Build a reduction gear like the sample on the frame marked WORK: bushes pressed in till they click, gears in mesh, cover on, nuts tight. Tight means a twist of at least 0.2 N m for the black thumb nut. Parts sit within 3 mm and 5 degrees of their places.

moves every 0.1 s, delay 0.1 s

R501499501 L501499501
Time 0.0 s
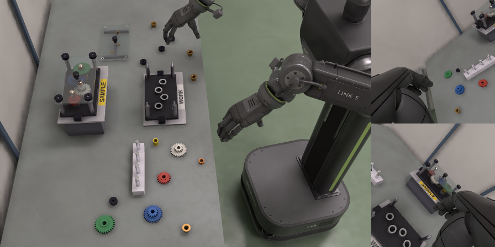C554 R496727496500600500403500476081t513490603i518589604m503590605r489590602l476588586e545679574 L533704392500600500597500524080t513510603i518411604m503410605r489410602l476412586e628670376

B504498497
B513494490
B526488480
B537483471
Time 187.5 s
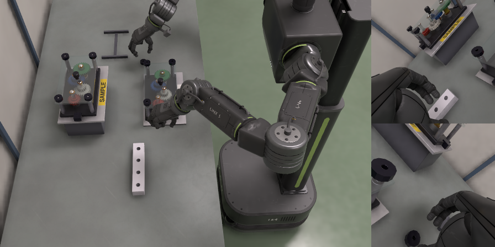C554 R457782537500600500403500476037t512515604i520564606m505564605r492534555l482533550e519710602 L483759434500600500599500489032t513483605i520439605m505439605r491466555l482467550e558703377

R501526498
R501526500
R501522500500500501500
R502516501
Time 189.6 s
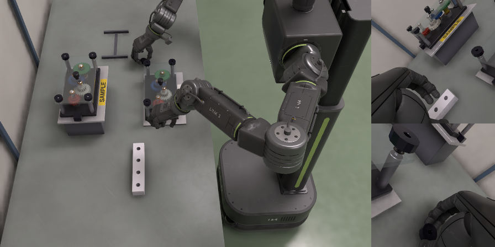C554 R457791537500600500405500468020t512522604i520554605m505555605r492534554l482533549e517715601 L483759435500600500599500489032t513483605i520439605m505439605r491466555l482467550e558703377

R502452497500497500500m500496499r500500498l501501498e506475504
R505445491500496500500r500500498l500500498e506471502
R511446480500495500500t501510498i499493498m500495498r500500498l500500498e502471496
R516452468500495500500t501511497r500500498l500500498
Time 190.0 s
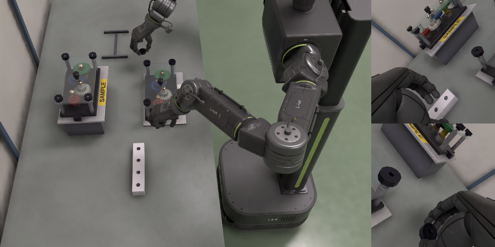C554 R457776535500600500406500465020t512522604i520554606m505555605r492534551l483533546e519708603 L483759435500600500599500489032t513483605i520439605m505439605r491466555l482467550e558703377

R521463457500495500500t501512497i499493498m500495498r500500498
R524473450500495499500r500500498l500501498
R526482446500495499500r499501498
R527487445500494500500e481488467
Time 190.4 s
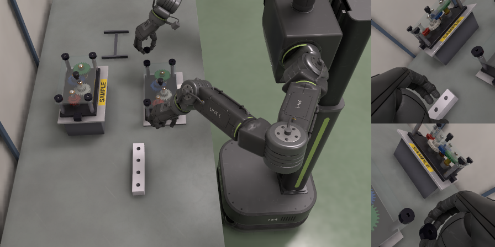C554 R464764521500600500409500459019t512522604i520553606m505554605r492534549l482534544e517700598 L483759434500600500599500489032t513483605i520439605m505439605r491466555l482467550e558703377

R528491444499494500500e480490463
R529493443499494500500e480492459
R529495443499495500500e481493457
R528497443500495500500
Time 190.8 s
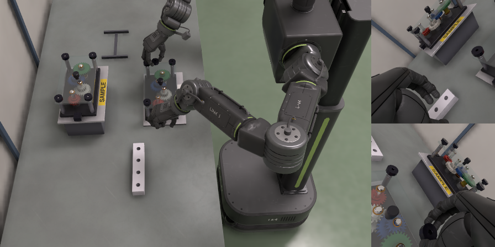C554 R473761503500600500411500454019t512522604i520553606m505554605r491534548l482534543e511697587 L483759434500600500599500489032t513483605i520439605m505439605r491466555l482467550e558703377

R528498443500495500500
R528500444500495500500
R528501445499495500500e488500450
R527503448499494500500e491501451
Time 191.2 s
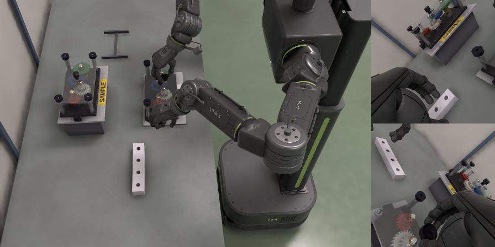C554 R482761484500600501414500449019t512522604i520553606m505554605r491534548l482534543e506695571 L483759434500600500599500489032t513483605i520439605m505439605r491466555l482467550e558703377

R522505458499495500500
R516507470499496500500
R509505484t503512497r500501499l500501499
hold
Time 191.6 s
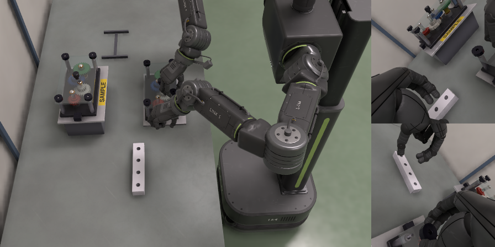C554 R489763470500600500417500444019t512522604i520553606m505554605r491535548l482534543e503696556 L483759434500600500599500489032t513483605i520439605m505439605r491466555l482467550e558703377

hold
hold
hold
hold
hold
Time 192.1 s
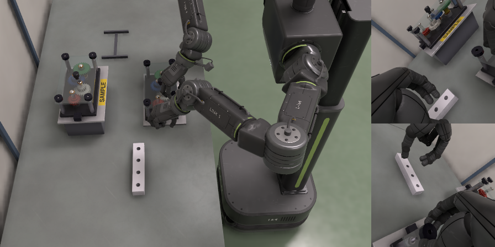C554 R490763469500600499417500444019t513522604i520554606m505554605r491535547l482535543e503697555 L483759434500600500599500489032t513483605i520439605m505439605r491466555l482467550e558703377

R501500502
hold
hold
R501499502
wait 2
R501507501500494500500
